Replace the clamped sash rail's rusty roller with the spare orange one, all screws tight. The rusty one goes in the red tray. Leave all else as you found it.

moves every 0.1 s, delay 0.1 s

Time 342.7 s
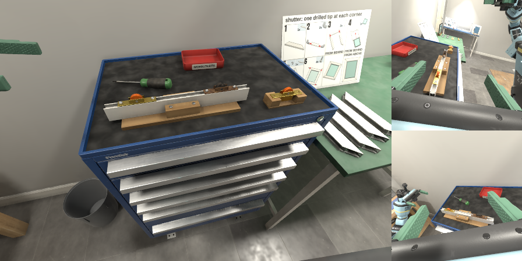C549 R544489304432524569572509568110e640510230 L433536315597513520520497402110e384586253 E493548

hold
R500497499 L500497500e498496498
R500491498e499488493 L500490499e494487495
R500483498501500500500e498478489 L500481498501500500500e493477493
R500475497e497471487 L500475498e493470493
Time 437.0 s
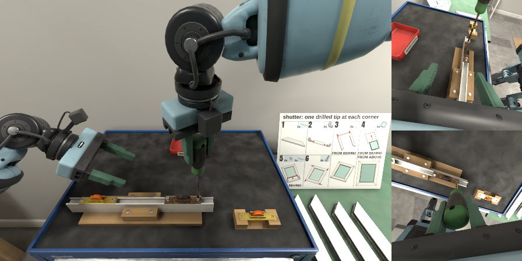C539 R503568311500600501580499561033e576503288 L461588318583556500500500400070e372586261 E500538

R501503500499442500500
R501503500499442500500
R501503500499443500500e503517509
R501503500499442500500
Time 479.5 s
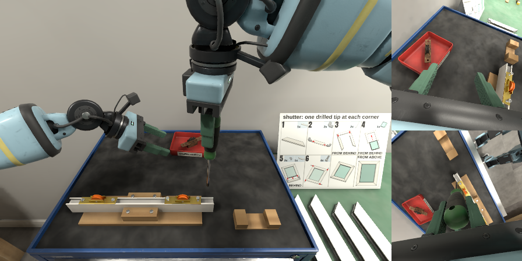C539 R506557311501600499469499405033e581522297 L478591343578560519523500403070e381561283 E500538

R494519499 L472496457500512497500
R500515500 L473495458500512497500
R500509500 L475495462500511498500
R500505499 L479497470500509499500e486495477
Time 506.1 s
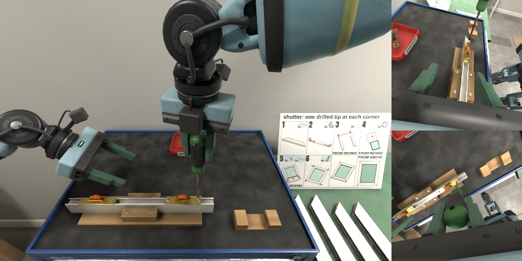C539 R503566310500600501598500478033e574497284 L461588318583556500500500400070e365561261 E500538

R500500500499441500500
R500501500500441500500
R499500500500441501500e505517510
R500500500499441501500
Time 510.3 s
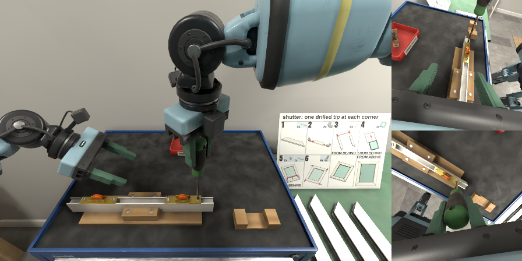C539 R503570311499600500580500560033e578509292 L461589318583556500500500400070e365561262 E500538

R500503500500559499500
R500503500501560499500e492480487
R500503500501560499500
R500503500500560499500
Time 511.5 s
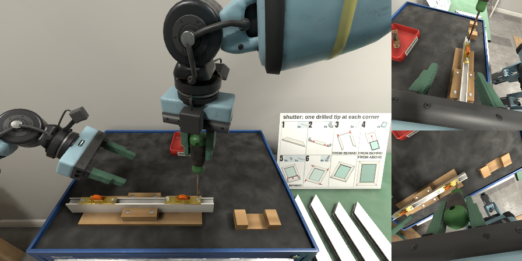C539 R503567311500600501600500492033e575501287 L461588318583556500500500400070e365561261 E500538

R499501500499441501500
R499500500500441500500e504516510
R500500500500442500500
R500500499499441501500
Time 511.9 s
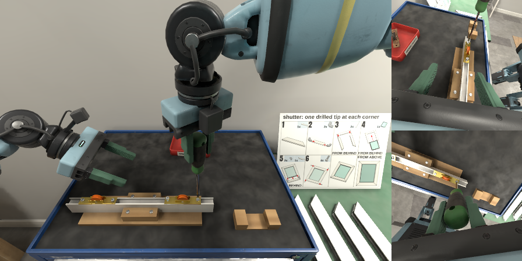C539 R503567311500600501569500573033e577509292 L461588318583556500500500400070e365561261 E500538

R500501500499441501500e503517509
R500500500500440501500
R500499500500440500500
R500500500499441500500e499514507
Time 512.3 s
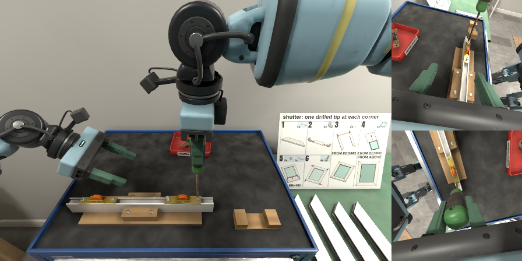C539 R503567311499600500497500600033e579514295 L461588318583556500500500400070e365561261 E500538

R499500500499441500500
R500501500500441501500
R500500500500441501500e500513505
R500500500500440500500
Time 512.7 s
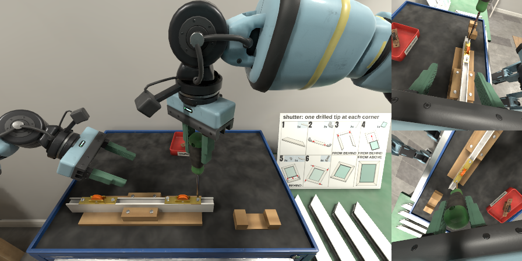C539 R503567311499600499420500561033e579521298 L461588318583556500500500400070e365561261 E500538

R500500499500440500500
R500501500499441500500
R500500500499441500500e497510503
R500500500500442500500
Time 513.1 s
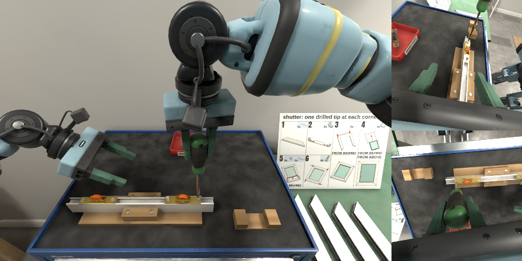C539 R503567311500600499403500474033e578527300 L461588318583556500500500400070e365561262 E500538

R500500500500445500500
R500501500500465500500
hold
R500499500
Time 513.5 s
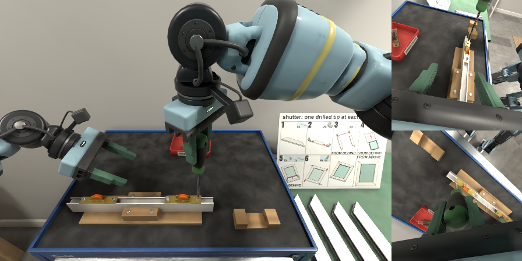C539 R503568311501600500438500422033e577531302 L461589319583556500500500400070e365561262 E500538

R500499500500500500500
hold
R500501500
R500507500
R500513499500504500500
R500510499500524500500
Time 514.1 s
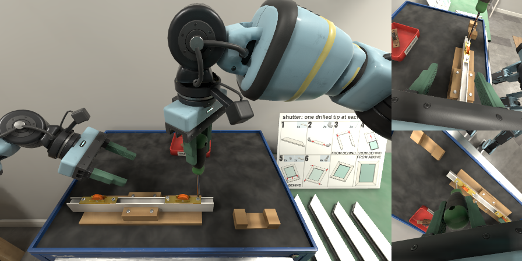C539 R503569311501600500438500422033e577532302 L461589319583556500500500400070e365561262 E500538

R500505500500545500500e502492498
R500504500500554500500e503490497
R500504500500556500500e502491498
R500504500500556500500e502491497
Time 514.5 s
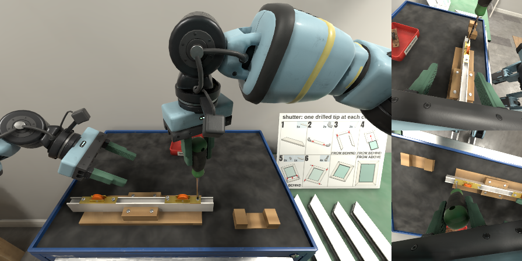C539 R503570311500600500406500467033e578529301 L461589319583556500500500400070e365561262 E500538

R500504500500557500500e502491497
R499504500500557500500e501489496
R499504500500557500500e501490497
R499504500500557500500e501489496
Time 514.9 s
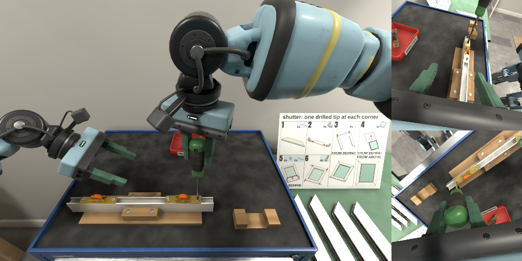C539 R503570311500600500413500549033e578524299 L461589319583556500500500400070e365561262 E500538

R500504500500557500500e501488495
R500504500500558500500
R500504500500553500500
R500504500500533500500
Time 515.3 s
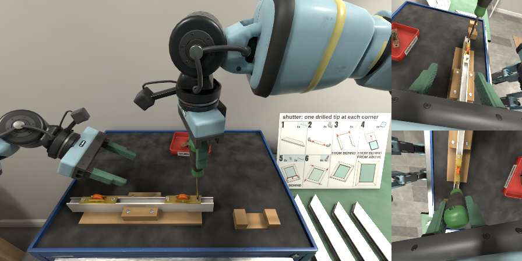C539 R503570311499600500490500600033e579518297 L461589319583556500500500400070e365561262 E500538

R500504500500512500500
hold
hold
R500505500500524500500
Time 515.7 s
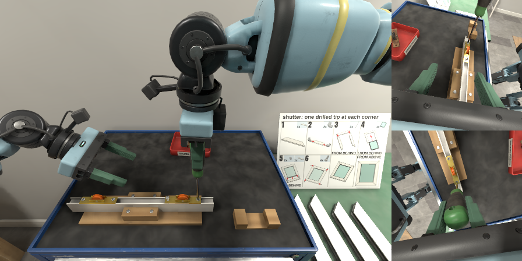C539 R503570311499600500510500600033e579517296 L461589318583556500500500400070e365561262 E500538

R500505500500545500500
R499505500500533499500e498491496
R499505500500513500500
hold
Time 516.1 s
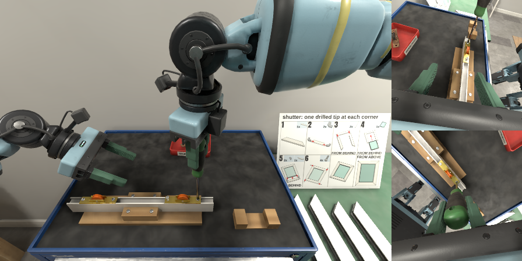C539 R503570311500600500549500587033e578514295 L461588319583556500500500400070e365561262 E500538

hold
R500505500499525500500
R500505500500545500500
R500505500500534500500
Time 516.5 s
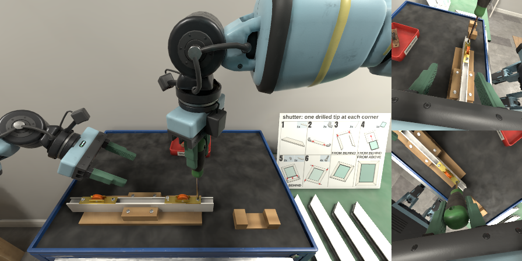C539 R503570311500600500562500578033e578513294 L461588318583556500500500400070e365561262 E500538

R500505500500514500500
hold
hold
R500502500499500500500
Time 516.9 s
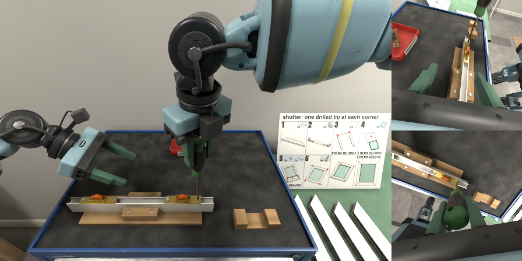C539 R503570311499600501581500558034e578511293 L461588318583556500500500400070e365561262 E500538

R500500500499498499500
R500497500499498499500
R500493499499495500500
R499487499499476500500e499500500
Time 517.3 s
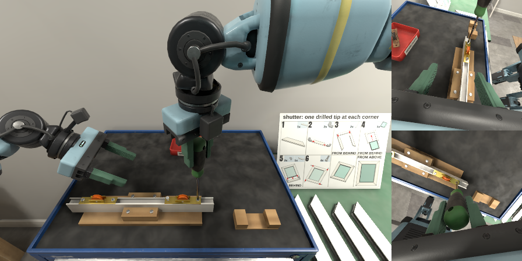C539 R503570311500600501580500560034e578511293 L461588318583556500500500400070e365561261 E500538

R498486500500456500500e498505503
R495489500500447500500e497510506
R492491501499445500500e493511507
R490492501499445500500e490511507
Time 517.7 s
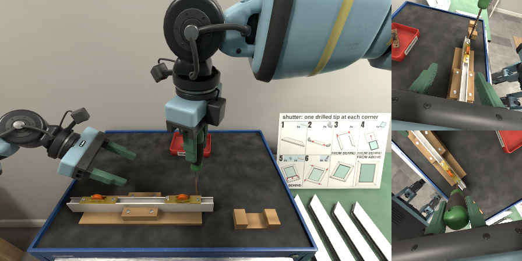C539 R502565311500600500536500593034e577513294 L461588318583556500500500400070e365561262 E500538

R488492500500444501500e488509506
R487494499500444501500e487510506
R486495500500445501500e485510506
R486497500500445500500e484509505
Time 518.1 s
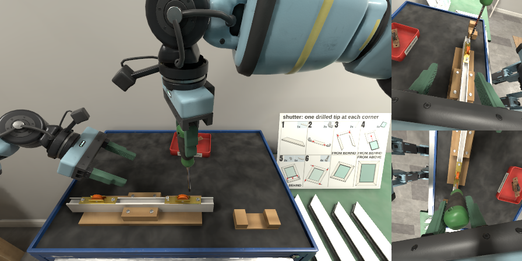C539 R497561311499600500454500589034e572517297 L461588318583556500500500400070e365561262 E500538

R486499500499445500500
R485500500499444500500
R486502500500445500500
R487503500500445501500
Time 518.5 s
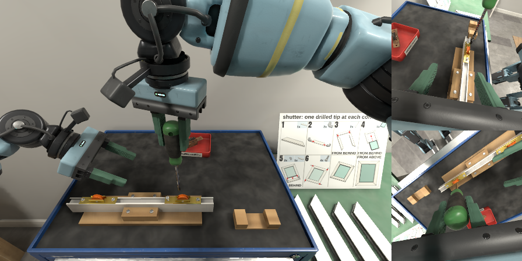C539 R490560311500600499403500525034e565522300 L461588318583556500500500400070e365561262 E500538

R488504500500445501500
R490506500500445500500
R492507500500445500500e491509502
R494508500500445500500e494509502
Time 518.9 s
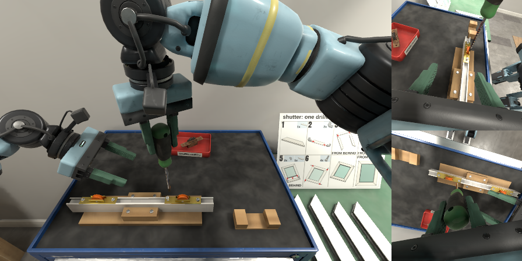C539 R485562311500600500416500446034e559528301 L461588318583556500500500400070e365561262 E500538

R496508500500449500500e496510502
R498505499500467500500e498507502
Re500502500
R500500500
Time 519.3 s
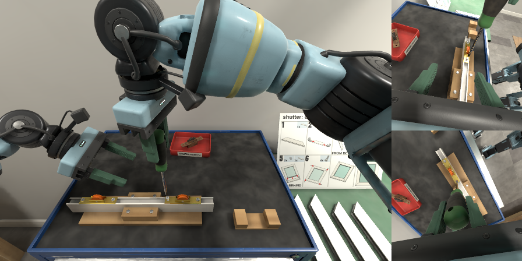C539 R483565311501600500470500405034e557531302 L461588318583556500500500400070e365561261 E500538

hold
R500502500499500500500
hold
R501501500
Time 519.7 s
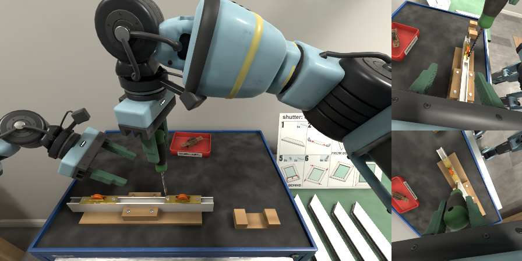C539 R483566311501600500472500404034e556532302 L461589319583556500500500400070e365561262 E500538

R501504500e502497500
R501508500500500499500e502495499
R501509500e502496499
R500507500500513500500e503496499
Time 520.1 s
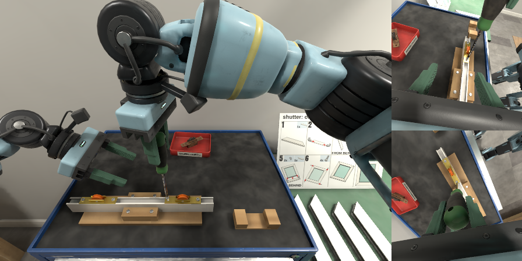C539 R484567311501600499472500404034e557531302 L461589318583556500500500400070e365561262 E500538

R500505500500537500500e502495499
R500505500500553500500e502494499
R500505500499558500500e503493499
R500505500499559500500
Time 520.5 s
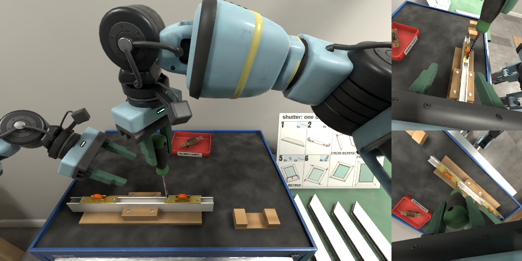C539 R483568311501600500432500427034e558528302 L461589319583556500500500400070e365561262 E500538

R499505500500559499500
R499506500500559499500
R500505500500559500500
R500505500500559500500e503489496
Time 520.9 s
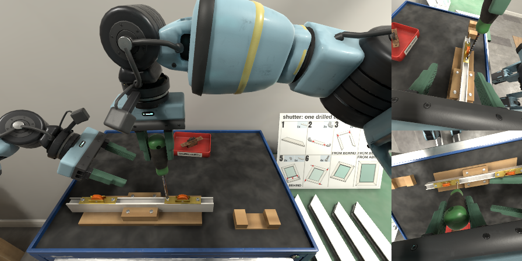C539 R483568311500600499400500507034e559523300 L461588318583556500500500400070e365561262 E500538

R500505500500559500500e502487495
R500505500500557499500
R500505500500554499500
R500505500500553499500e500495498
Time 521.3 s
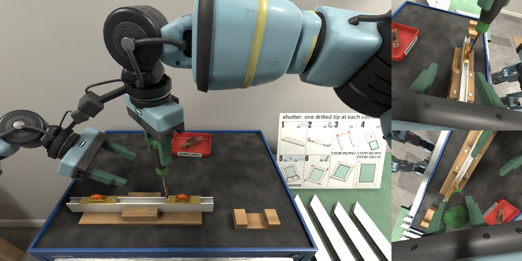C539 R483568311498600499442500581034e560518298 L461588318583556500500500400070e365561262 E500538

R500505500500555499500
R500505500500557499500
R500505500500559499500
R500505500500559499500
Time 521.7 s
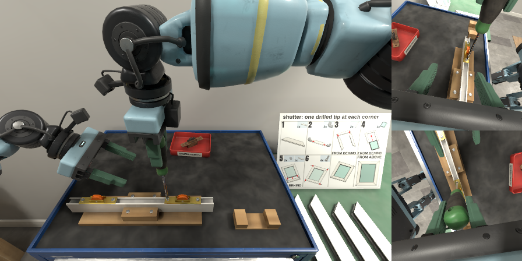C539 R483568311498600500521500598034e560514296 L461588318583556500500500400070e365561262 E500538

R500505500500559499500e495483490
R500505499500559499500
R500505499500559499500
R500505500500558499500
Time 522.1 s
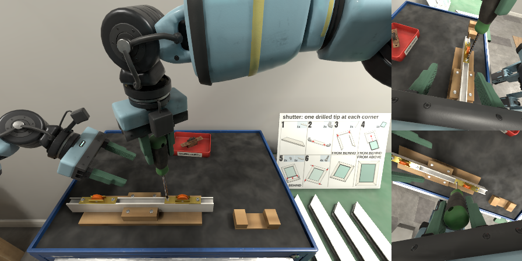C539 R483568311499600501589501545034e558507292 L461588318583556500500500400070e365561262 E500538

R500505500499558499500
R500505500499559499500
R500505499500559499500e489482486
R500503499500552499500e489484486
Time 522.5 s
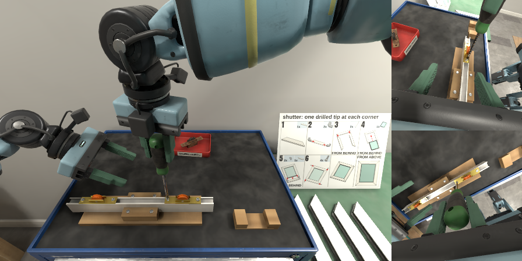C539 R483568311500600501592500460034e555500287 L461588318583556500500500400070e365561262 E500538

R500499499500530499500
R500495500499502499500
R500494500499472500500
R500494500500450501500
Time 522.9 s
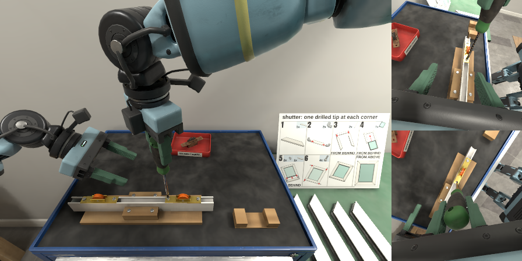C539 R484568312501600500566499425034e553497284 L461589319583556500500500400070e365561262 E500538

R501497500500442501500
R500499500500441500500
R499500500500441500500
R499500500499441500500e505514510
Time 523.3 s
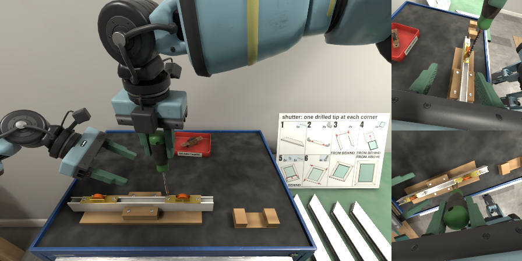C539 R484567312500600501600500497034e557503290 L461589319583556500500500400070e365561262 E500538

R500501500499441500500
R500501500500441501500
R500499500500442501500
R500500500499442500500
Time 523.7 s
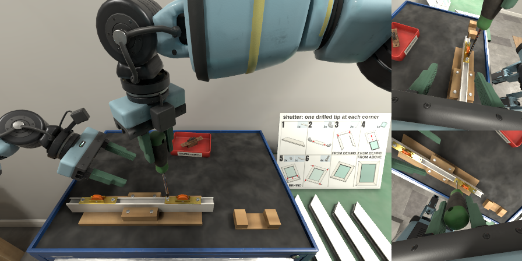C539 R483566311499600501565500576034e559510293 L461588318583556500500500400070e365561261 E500538

R499500500499445500500e501512506
R499501500500447501500e501506503
R500500499500446501500
R501500499499443500500
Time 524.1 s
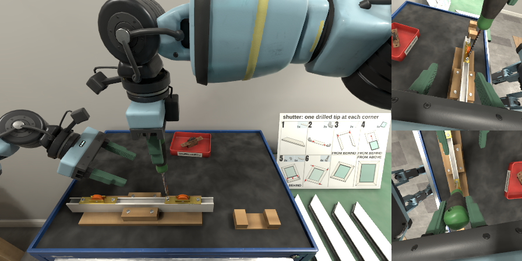C539 R483566311499600500486500599034e560515296 L461588318583556500500500400070e365561262 E500538

R500501500499441500500
R499501501500441500500e497512505
R500500500500442500500
R500500499499441500500
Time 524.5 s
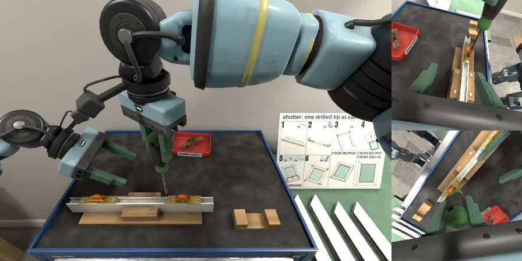C539 R483566311500600499410500543034e559522299 L461588318583556500500500400070e365561262 E500538

R500500500499440501500
R500500500500441501500e499508503
R501500500500441500500
R501500500500444500500
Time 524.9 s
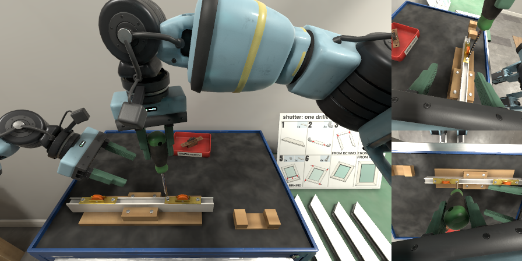C539 R483566311500600499406499466034e558526301 L461588318583556500500500400070e365561261 E500538

R500500500500464500500
R500500500500487500500
hold
hold
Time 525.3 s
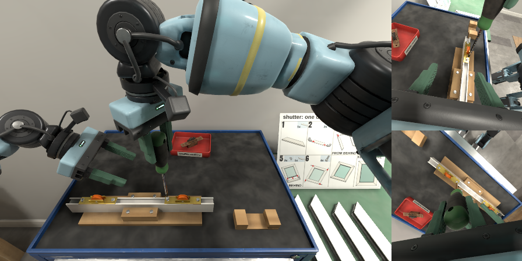C539 R484566310501600499437500422034e558528301 L461588318583556500500500400070e365561261 E500538

R499506500500500500500
R499511500500504499500
R500509500500524499500e502488496
R500505500500547500500e504480494
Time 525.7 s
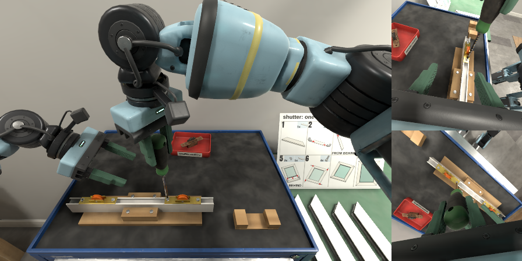C539 R483568311501600499436500424034e558529302 L461588318583556500500500400070e365561261 E500538

R500504500500558500500e503485495
R500504500500559499500e502490497
R500504500500559499500e502489496
R500504500500560500500e502489496
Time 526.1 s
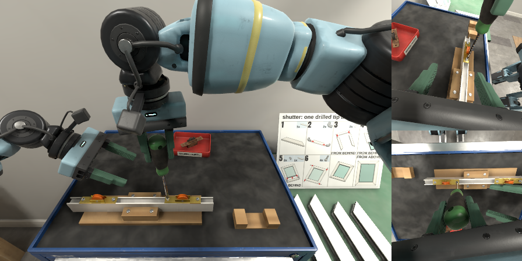C539 R483569311500600499400500491034e559522299 L461589319583556500500500400070e365561262 E500538

R500504500500556500500
R500504500500554500500e501495498
R499504500500555499500
R499504500500557499500
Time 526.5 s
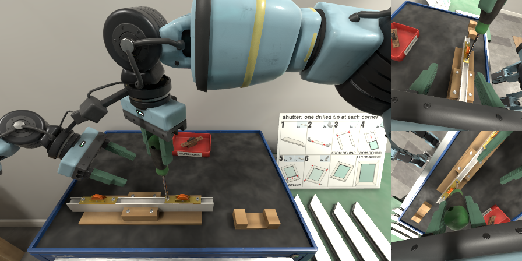C539 R483569311499600499428500569034e559517298 L461589319583556500500500400070e365561262 E500538

R500504500500559499500
R500504500501560500500
R500504500501560499500e499484491
R500504500500559499500e496483490
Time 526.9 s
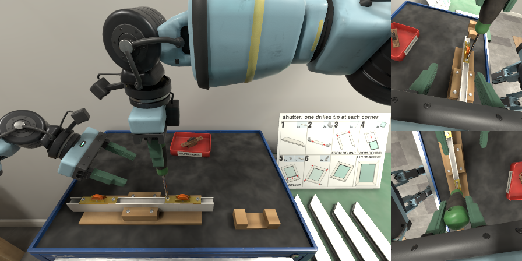C539 R483569311499600500508500600034e559512295 L461589319583556500500500400070e365561262 E500538

R500504500500559499500e495484490
R500504500500559499500e494484489
R500504500500560499500e491482487
R500504500501559499500e491482486
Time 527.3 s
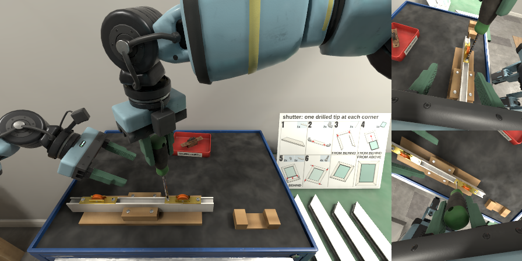C539 R483569311499600500583501556034e557505290 L461588318583556500500500400070e365561262 E500538

R500504499501559499500
R500504499500560499500
R500504500500560499500
R500504500500558499500
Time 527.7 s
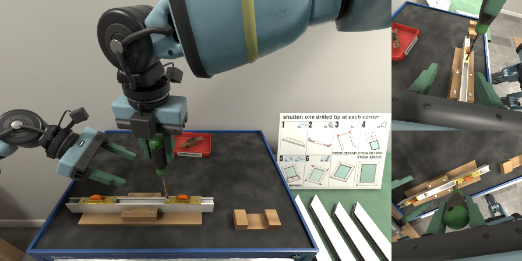C539 R483568311500600501592500460034e552495282 L461588318583556500500500400070e365561261 E500538

R500501500500542499500
R500496500
R500493500500486500500
R500493500500459500500
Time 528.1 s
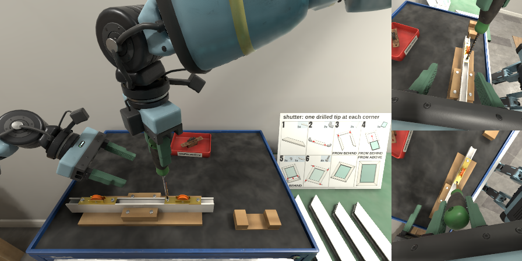C539 R483568311501600500563500422034e550493279 L461588318583556500500500400070e365561261 E500538

R500496500500445500500e510511513
R500499500499441501500e510513514
R499500500499441501500
R500503500499441500500
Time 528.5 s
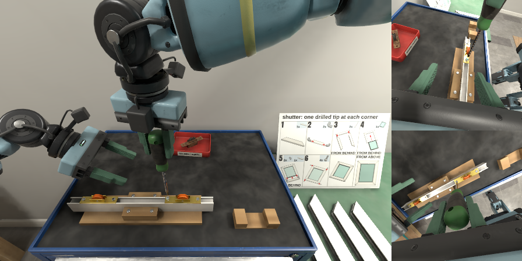C539 R483566312500600501599500485034e554498285 L461588319583556500500501400070e365561262 E500538

R499498500500441501500
R500500500500441501500
R500501499500441500500e505516511
R500500500500441500500
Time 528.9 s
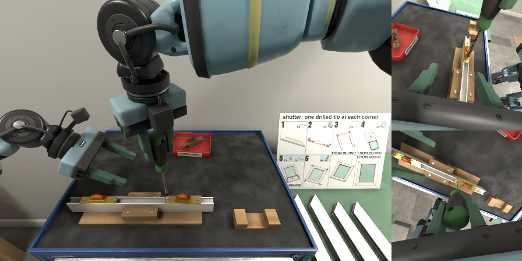C539 R483566311499600501573500568034e558506291 L461588319583556500500500400070e365561262 E500538

R500500500499441500500
R500500500499442501500e503514508
R500500500499444501500
R500500499500446500500e500510505
